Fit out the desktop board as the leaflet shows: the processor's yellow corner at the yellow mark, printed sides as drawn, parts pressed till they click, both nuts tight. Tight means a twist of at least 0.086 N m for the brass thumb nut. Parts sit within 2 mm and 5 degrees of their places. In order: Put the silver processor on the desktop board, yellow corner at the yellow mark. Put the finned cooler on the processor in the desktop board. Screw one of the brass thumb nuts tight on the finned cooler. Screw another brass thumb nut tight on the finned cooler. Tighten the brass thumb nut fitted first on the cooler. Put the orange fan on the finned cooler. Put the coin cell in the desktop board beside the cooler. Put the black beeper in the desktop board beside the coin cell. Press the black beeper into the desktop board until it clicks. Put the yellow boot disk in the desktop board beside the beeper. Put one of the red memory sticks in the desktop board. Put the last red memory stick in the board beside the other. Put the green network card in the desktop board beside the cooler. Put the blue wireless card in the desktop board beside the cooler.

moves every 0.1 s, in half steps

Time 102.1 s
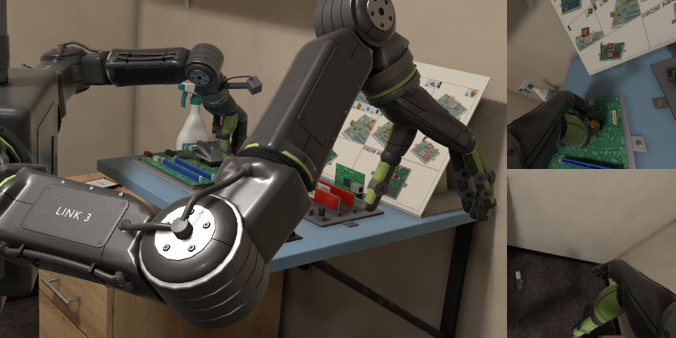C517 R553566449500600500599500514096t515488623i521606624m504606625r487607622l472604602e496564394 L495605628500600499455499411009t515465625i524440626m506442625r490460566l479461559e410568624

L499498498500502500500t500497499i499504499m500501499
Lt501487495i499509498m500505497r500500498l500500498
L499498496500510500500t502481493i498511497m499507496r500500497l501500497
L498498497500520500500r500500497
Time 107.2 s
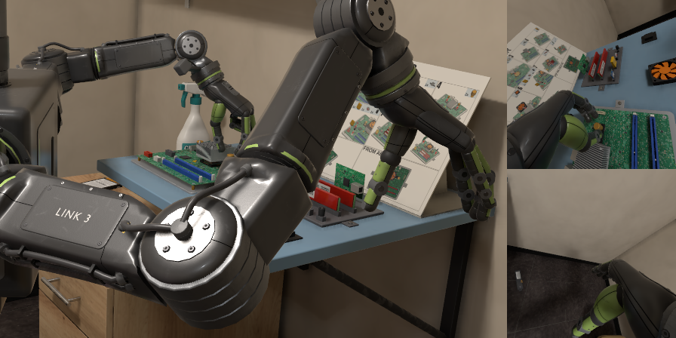C517 R553566449500600500599500514096t515488623i521606624m504606625r487607622l472604602e496565394 L495601628500600500403500524022t516471624i524435626m506434625r490459560l478460555e400569623

Lt499500500m500501500r500500504l501501504
Lr500500502l500500502
Lr500500502
Lr500500502l500500501
L499494498500496500500
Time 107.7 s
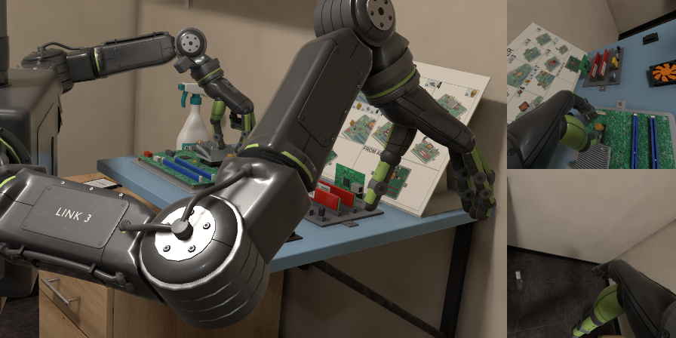C517 R553566449500600500599500514096t515488623i521606624m504606625r487607622l472604602e496565394 L495600628500600500403500524021t515472624i523435626m506436625r490459565l479461559e401569623

L499490498500490500500
L497484502500480500500
L494478505500470500500r500501500
L487478512500458500500
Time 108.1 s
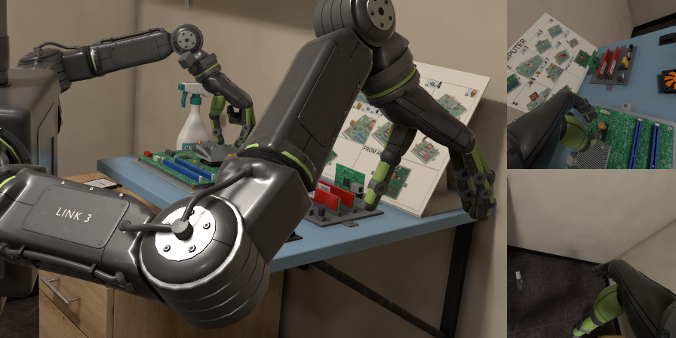C517 R553566449500600500599500514096t515488623i521606624m504606625r487607622l472604602e496565394 L494597629500600499400500506021t515472624i523435626m506436625r490460566l479461560e399569623

L482480519501452502500
L480482523501448502500
L479486526502446499500
L478492527500446500500
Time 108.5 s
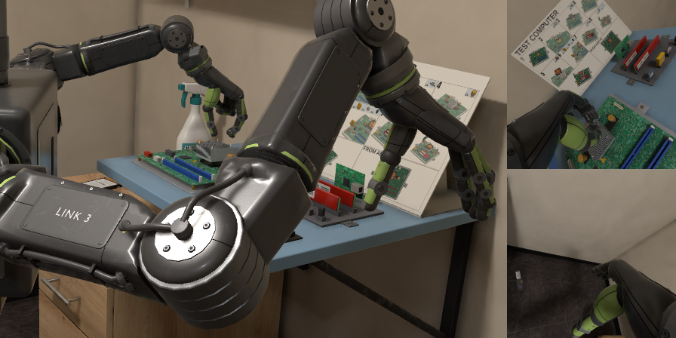C517 R553566449500600500599500514096t515488623i521606624m504606625r487607622l472604602e496565394 L490594635500600500406500466021t515472624i523435626m506436625r490460566l479461560e395570622

L475494526501448502500
L476496525501448502500
L476498528500446500500e499504498
L478500527500448500500e502504499
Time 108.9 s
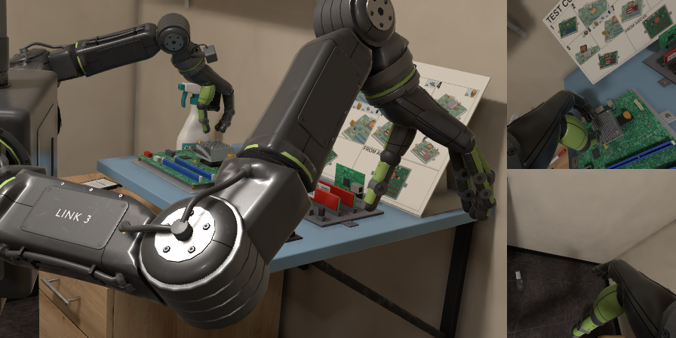C517 R553566449500600500599500514096t515488623i521606624m504606625r487607622l472604602e496565395 L485594641500600499427500432021t515472624i523435626m506436625r490460566l479461560e394570622

L478502527501448502500e506500501
L478504527501446502500e508496501
L478508524501446502500e512496503
L480514523501448502500e515496504
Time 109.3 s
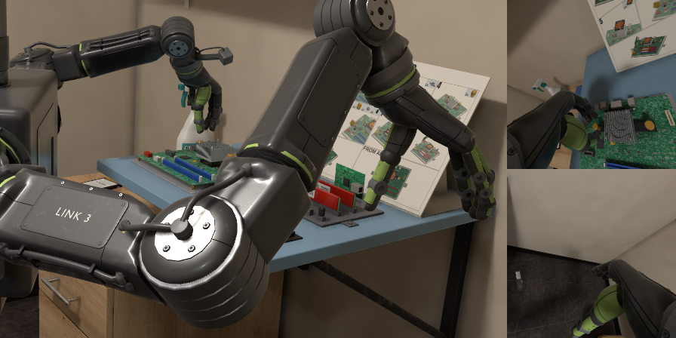C517 R553566449500600500599500514096t515488623i521606624m504606625r487607622l472604602e496565394 L480596647500600500459500409021t515472624i523435626m506436625r490460566l479461560e395570622

L483518520501448502500e518498504
L486524515500448500500
L493528508500452500500
L497528502501470502500
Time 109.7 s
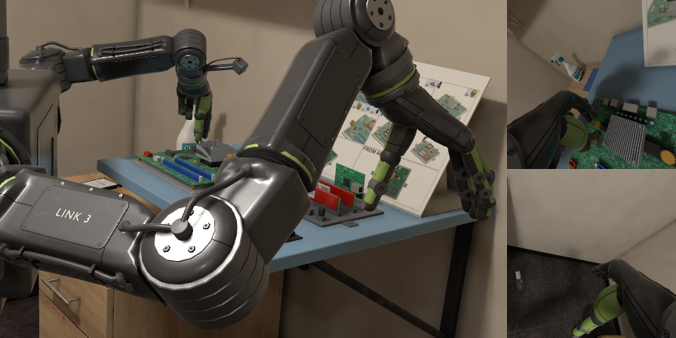C517 R553566449500600500599500514096t515488623i521606624m504606625r487607622l472604602e496565395 L478602650500600499495499400021t515472624i523435626m506436625r490460566l479461560e400569623

L499522498
L498514497500498500500
L499508498
hold
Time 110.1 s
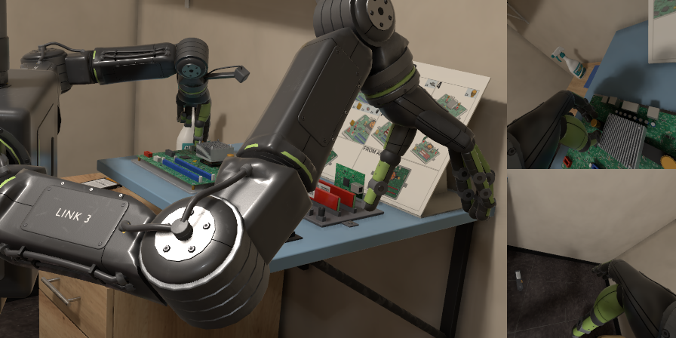C517 R553566449500600500599500514096t515488623i521606624m504606625r487607622l472604602e496565395 L477606650500600499497499400021t515472624i523435626m506436625r490460566l479461560e400569623

hold
hold
Lt500495500i500506500m500504500
L502498499
L503498500502502499500i500506499m500505500
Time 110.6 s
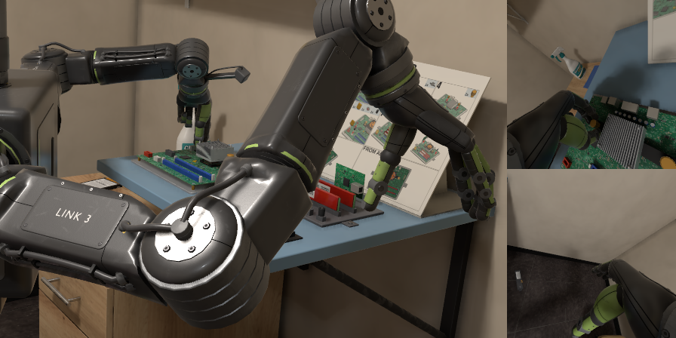C517 R553566449500600500599500514096t515488623i521606624m504606625r487607622l472604602e496565395 L478606651500600499497499400013t515467624i524440626m506439625r490460566l479461560e400569623

Lt500496500i500501499m500505500
Lt500496500m500505500
Lt500498500m500499500
Lt500492497i499505499m499504498r500500499l500500499
L499498498501502502500t501482493i498510497m499509495r500500497l501500497
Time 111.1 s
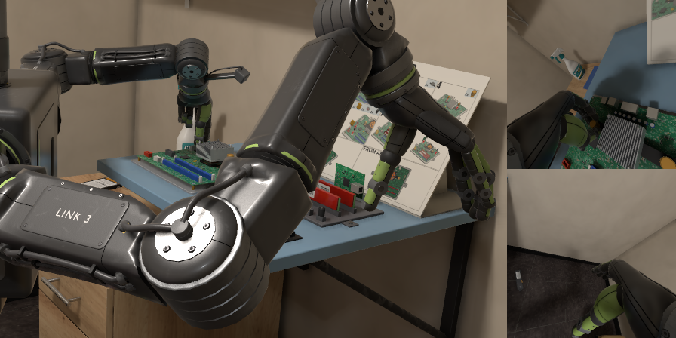C517 R553566449500600500599500514096t515488623i521606624m504606625r487607622l472604602e496565395 L478606651500600500496500400008t515464624i523442625m506442625r490460565l479461559e400569623

L499498498501512502500t502479491i498511496m499512494
L499496498500522500500t502484494i499508497m500508496r500500497l501499497
L499496498499536498500r500500497
L499496498499548498500t501484494m500507497r500500497l500500498
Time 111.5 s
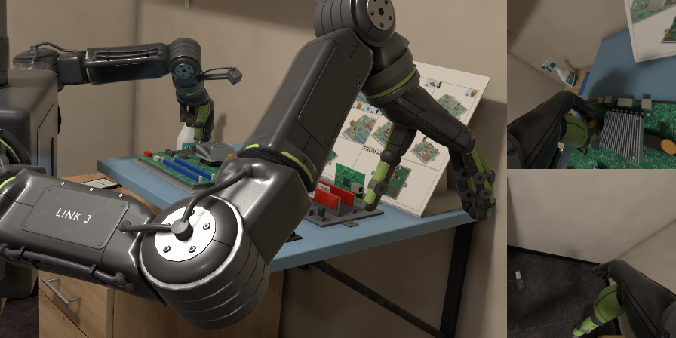C517 R553566449500600500599500514096t515488623i521606624m504606625r487607622l472604602e496565395 L478606651500600500475500403006t517464624i524443625m506443624r490460561l479460555e396569622

L499496498500554500500t500484494r500500497l500500498e459510488
L499496498500556500500
L499496498499554498500t497485494r500499497l500499498
L500496497500554497500
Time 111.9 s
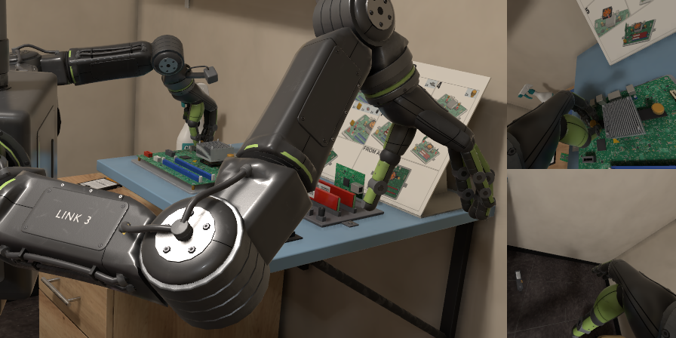C517 R553566449500600500599500514096t515488623i521606624m504606625r487607622l472604602e496565395 L477606651500600500439499421004t520463623i524442625m506445624r490460558l479460553e388571620

L500496497500556497500t495483493i498510496l500499498
L502496499500556500500t494481492i498512496m500506497r500499499e485508494
L502494499500556500500t494479491i497513495m500506497l500499499
L503494498499556498500t493479491r499498499
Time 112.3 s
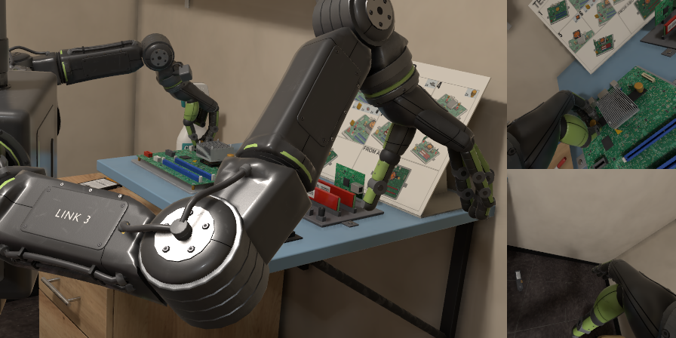C517 R553566449500600500599500514096t515488623i521606624m504606625r487607622l472604602e496565395 L477606651500600500412500453002t521462623i524442625m505447623r490459557l478459551e384572619

L502494496500556497500t492479491
L502494496502552499500
L502494496500534500500
Lt490480490i498514494
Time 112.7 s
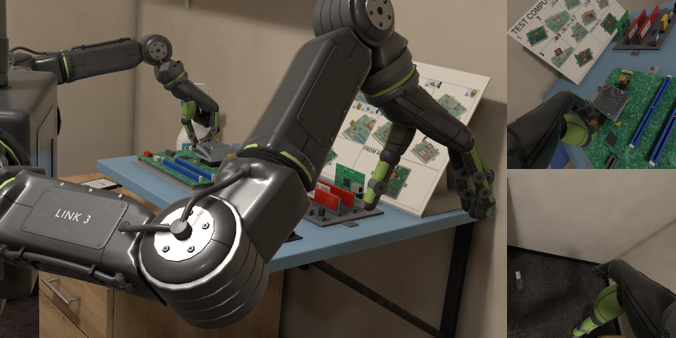C517 R553566449500600500599500514096t515488623i521606624m504606625r487607622l472604602e496565395 L477606651500600500402500481002t521461623i523442625m505447623r490457556l478458551e385572619

hold
hold
L500496497t488480491i497513495m501504498
hold
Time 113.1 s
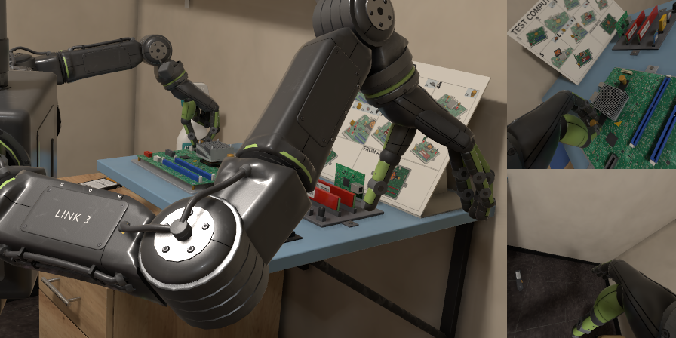C517 R553566449500600500599500514096t515488623i521606624m504606625r487607622l472604602e496565395 L477606651500600500402500481002t521462623i524442625m505447623r490457556l478458551e385572619

hold
Lt487480490m500503498
L500498497500500500500
hold
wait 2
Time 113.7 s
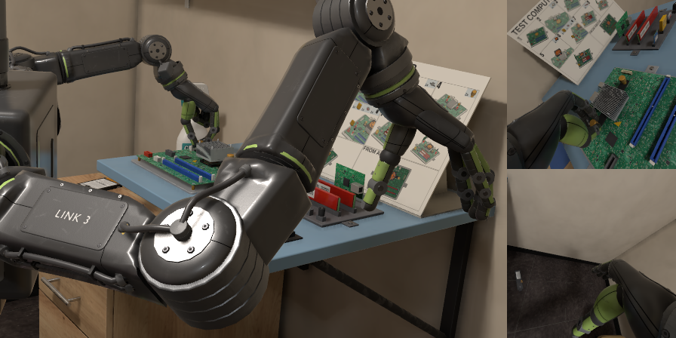C517 R553566449500600500599500514096t515488623i521606624m504606625r487607622l472604602e496565395 L477606651501600500402501481002t521461623i523442625m505447623r490457556l478458551e385572619

L503496498501496502500t491486494i498510496
L503494498501492502500t497496499i500503499m500501500
L502492496501492502500t500501500i500499500m500499500
L502490496500492500500t500503500i500496500m500496500
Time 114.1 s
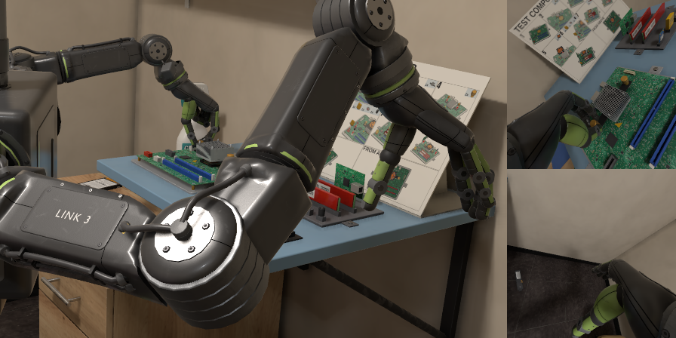C517 R553566449500600500599500514096t515488623i521606624m504606625r487607622l472604602e496565395 L477606651500600500403500476006t521464623i524440625m505446624r490457556l478458551e385572619

L502486496500490500500t499504500i500495500m500493500
L502482496501490502500t496506500i500495500m501491501r500502503l500500503
L499480496500490503500t494506500i500497500m501492501r500502506l500501503
L499478498498492501500t496504501m501496501l501502506
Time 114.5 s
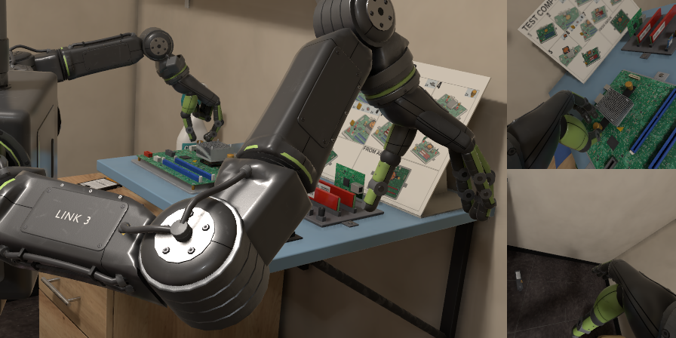C517 R553566449500600500599500514096t515488623i521606624m504606625r487607622l472604602e496565395 L478602651500600500405500469020t517471624i524435625m506436625r490460560l478459554e386572619

L499484498500494500500r500500502l500501503
Lt499500500r500500502l500500503
L499496498r500500502l500500502
hold
Lt500507500i500493500m500493500r500500502
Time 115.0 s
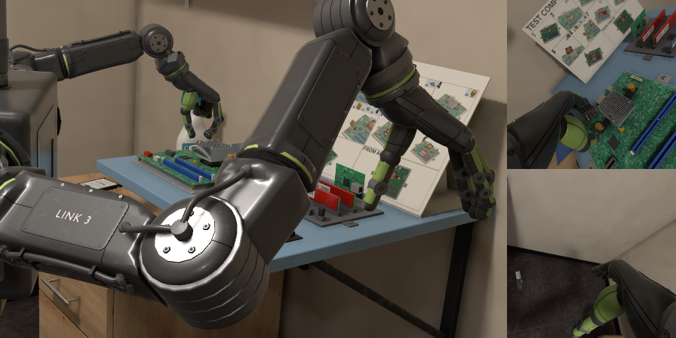C517 R553566449500600500599500514096t515488623i521606624m504606625r487607622l472604602e496565395 L478601651500600500405500468021t515471624i524435625m506436625r490460564l478460558e386571619

L499494498t500519500i500482500m500481500r500500502l501500501
L499490498t500526500i500475500m500474500
L500482497500502500500i500481500r500500501l501501501
L502476493500504500500t500510500
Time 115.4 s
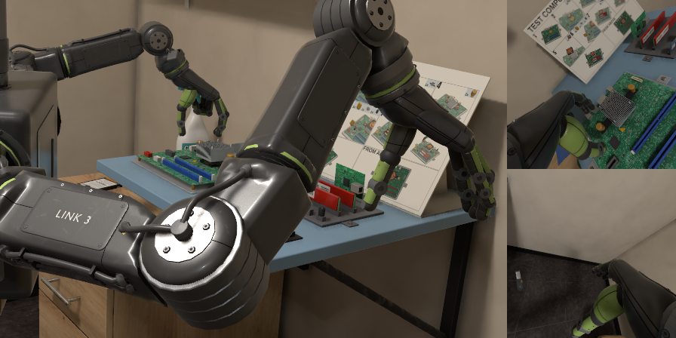C517 R553566449500600500599500514096t515488623i521606624m504606625r487607622l472604602e496565395 L478599651500600500405500468070t515495624i524411625m506411625r490460565l479460559e386571619

L507470472500512500500
L511468444500524500500
L518478417500532500500
L520488397500538500500
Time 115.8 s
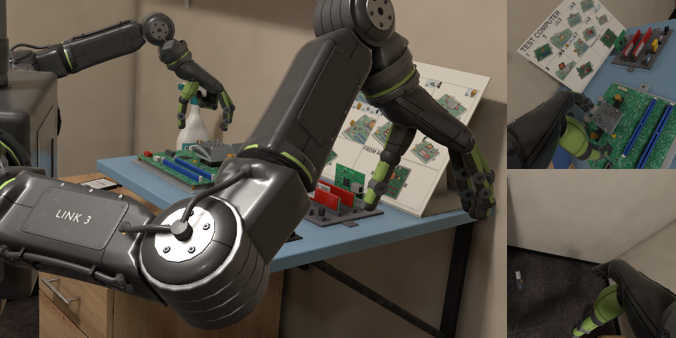C517 R553566449500600500599500514096t515488623i521606624m504606625r487607622l472604602e496565395 L480593640500600500401500483075t515499624i524408625m506408625r490460566l479461560e387571620

L523496390500540500500
L524498389500542500500e521504504
L524498389498542501500
L522496389498542501500
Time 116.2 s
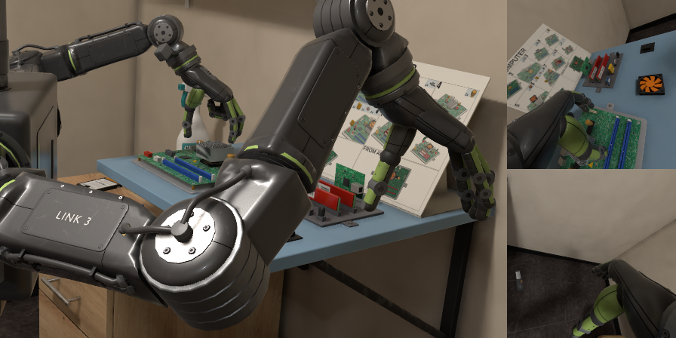C517 R553566449500600500599500514096t515488623i521606624m504606625r487607622l472604602e496565395 L485593616500600501401500514075t515499624i524408625m506408625r490460566l479461560e391571621

L522498389500542500500
L523498390499540498500
L524504389497540500500
L522514396498540501500
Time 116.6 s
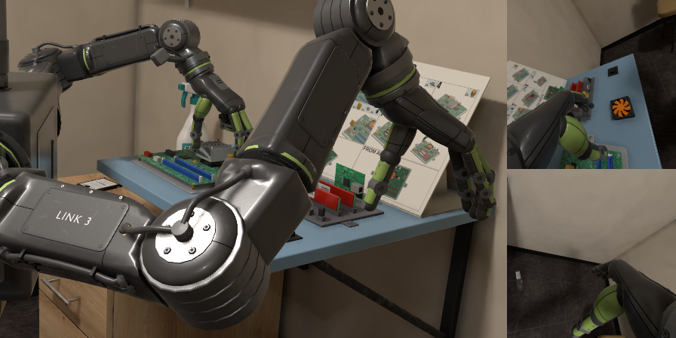C517 R553566449500600500599500514096t515488623i521606624m504606625r487607622l472604602e496565395 L490594592500600500410500544075t515499624i524408625m506408625r490460566l479461560e401569623

L518542414500540500500
L514564435499538498500
L505560464499528498500
L499544486499518498500
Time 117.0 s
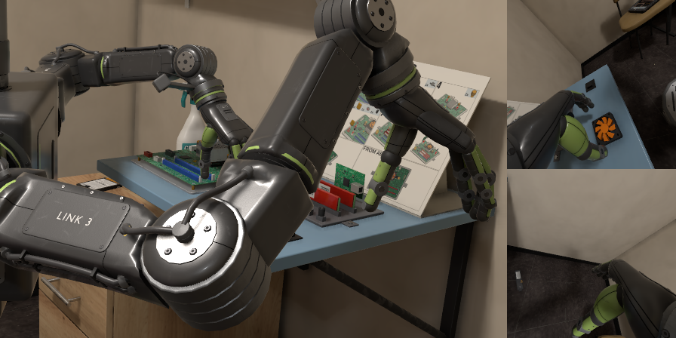C517 R553566449500600500599500514096t515488623i521606624m504606625r487607622l472604602e496565395 L494605578500600501426500567075t515498624i524408625m506408625r490460566l479461560e409569624

L499526498500508500500
L498512501500502500500
hold
hold
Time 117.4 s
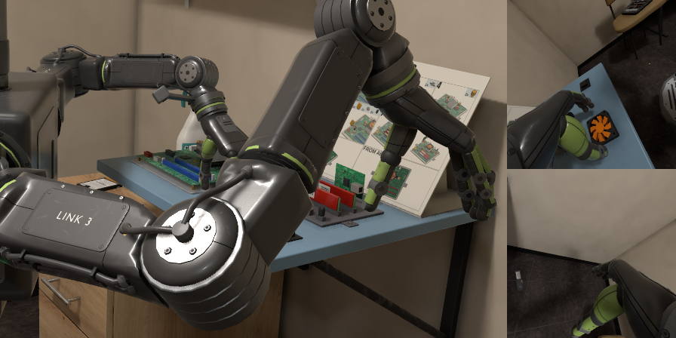C517 R553566449500600500599500514096t515488623i521606624m504606625r487607622l472604602e496565395 L494609577500600500428500570075t515498624i524408625m506408625r490460566l479461560e409570624

hold
Re496494495 L497506500e497486500
L497514500
L497520500
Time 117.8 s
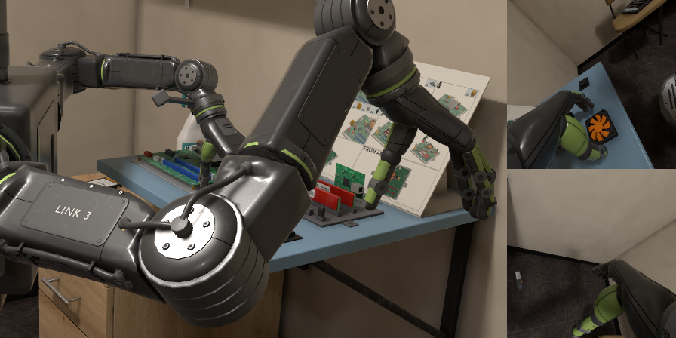C517 R553566449500600500599500514096t515488623i521606624m504606625r487607622l472604602e496564394 L493611578500600500428500570075t515498624i524408625m506408625r490460566l479461560e409568624

L497522500
L497516500
L499510498
hold
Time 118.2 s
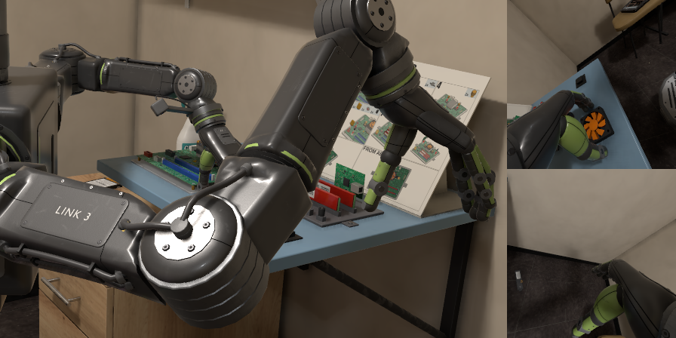C517 R553566449500600500599500514096t515488623i521606624m504606625r487607622l472604602e496564394 L493615578500600500428500569075t515498624i524408625m506408625r490460566l479461560e408568624

hold
L500498500
hold
Lt500494500i500506500m500506500
Lt500488500i500512500m500512500
Lt500488500i500512500m500512500
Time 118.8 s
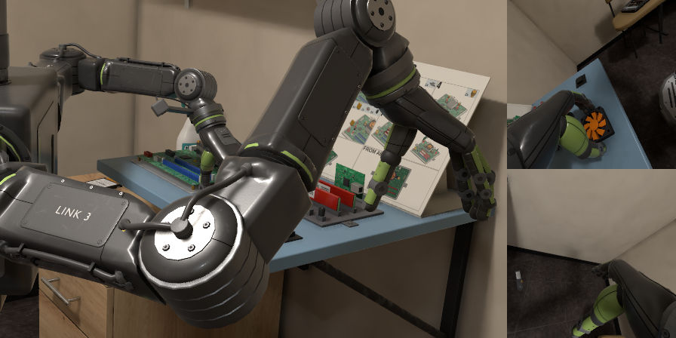C517 R553566449500600500599500514096t515488623i521606624m504606625r487607622l472604602e496564394 L493615578500600500428500569058t515490624i524417625m506417625r490460566l479461560e408568624

Lt500499500i500501500m500503500
Lt500496500i500501500m500501500l500500499
Lt500490499i499504499m500503499r500500497l500500497
Lt501485499i499507500m500506499l501500497
Lt501487499r500500497
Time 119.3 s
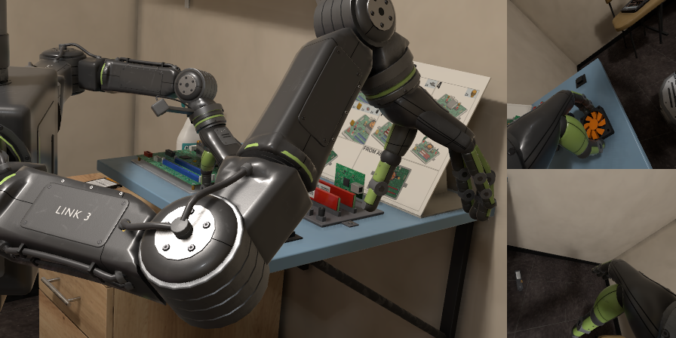C517 R553566449500600500599500514096t515488623i521606624m504606625r487607622l472604602e496564394 L493615578500600500428500569054t515487624i523418625m506418625r490460563l479461557e408568624

Lt501486499i500509500m500509499r500500497l501499497
Li500509499
Lr500500497l500500498
Lt501485498r500499497l500500498
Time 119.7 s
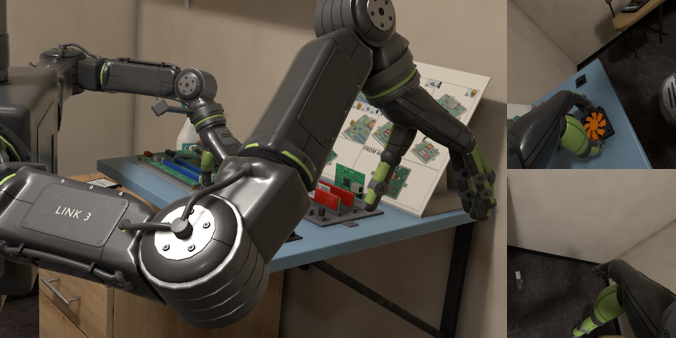C517 R553566449500600500599500514096t515488623i521606624m504606625r487607622l472604602e496564394 L493615578500600500428500569053t515488625i524420625m506420625r490460560l479460554e408568624

L499494498
L499490498
L499480498i499507499r500499498l500499498
L497466500500502500500
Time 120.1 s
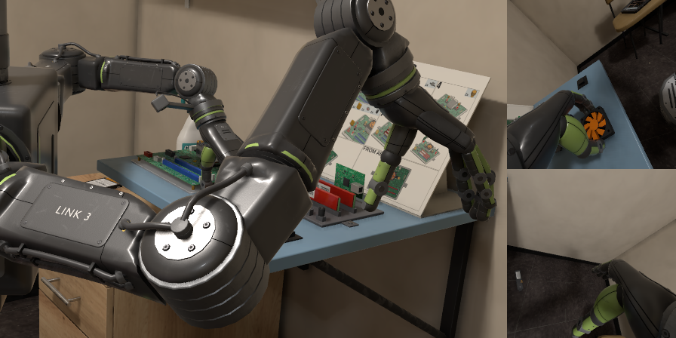C517 R553566449500600500599500514096t515488623i521606624m504606625r487607622l472604602e496564394 L493612578500600500428500570053t515488624i524420625m506420625r490459557l479460552e408568624

L498438504500504500500
L498416514500506500500r500499499l500499499
L494416542500506500500
L491432572500506500500
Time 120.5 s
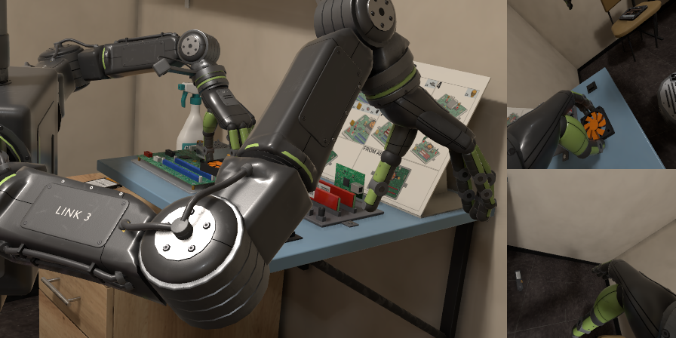C517 R553566449500600500599500514096t515488623i521606624m504606625r487607622l472604602e496564394 L493596584500600500431500572053t515488624i524420625m506420625r490458556l478458551e409567624

L491458594500506500500
L488484604498506501500
L487498610498506501500
L489498608501506502500
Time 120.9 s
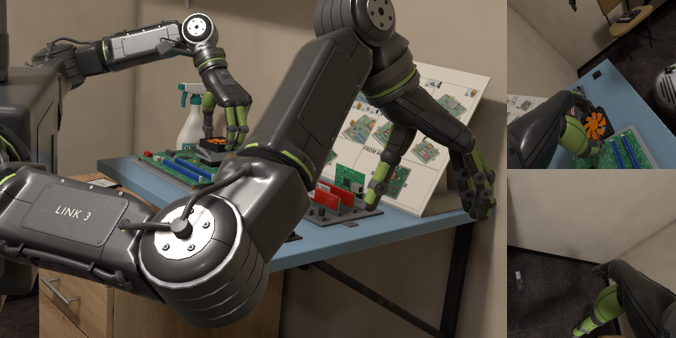C517 R553566449500600500599500514096t515488623i521606624m504606625r487607622l472604602e496564394 L490593608500600499434501575053t515488624i524420625m506420625r490458556l478458551e406567624

L489498608503506500500
L489498608502506499500
L489502606502506499500
L491504594
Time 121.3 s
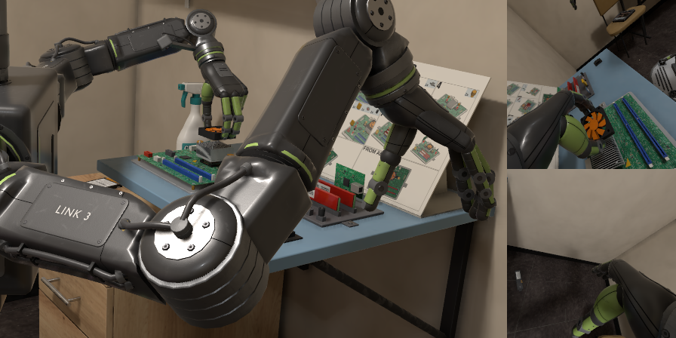C517 R553566449500600500599500514096t515488623i521606624m504606625r487607622l472604602e496564394 L488593631501600499438501578053t515488624i524420625m506420625r490458556l478458551e410567624

L493508568501504502500
L498512537
L499510516
L498508504
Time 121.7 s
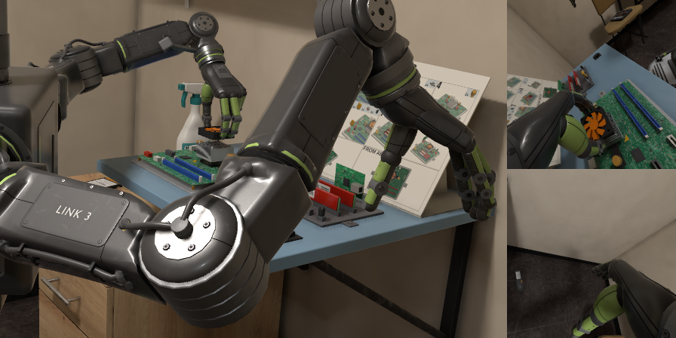C517 R553566449500600500599500514096t515488623i521606624m504606625r487607622l472604602e496564394 L487596639500600499439501579053t515488624i524420625m506420625r490458556l478458551e414567624

L499504498503500500500
hold
hold
hold
L499500498
